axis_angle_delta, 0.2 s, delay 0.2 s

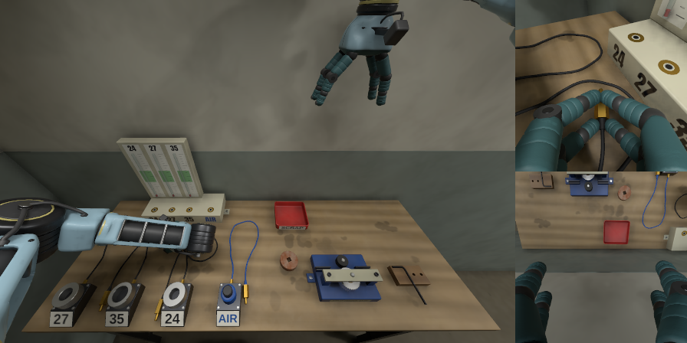R 532 -205 457, 0 0 -100, 0 100 0, 112, tips 19 -66 131, 19 66 131, -19 66 131, -19 -66 131. L 441 304 28, 35 73 -58, 90 -43 0, 0, tips 19 6 131, 19 -7 131, -19 -9 131, -19 12 132. Base. Camera 138 -1 581, 75 -1 -66, -1 -100 0

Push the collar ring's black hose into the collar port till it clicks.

right position: 0.1 0.1 0.0
left position: -0.5 -0.9 1.9; rotation: -0.89 0.46 0.00 7.0; thumb: 0.0 -0.7 -0.4; index: 0.0 1.1 -0.6; middle: 0.0 1.3 -0.7; ring: 0.0 -1.5 -0.7
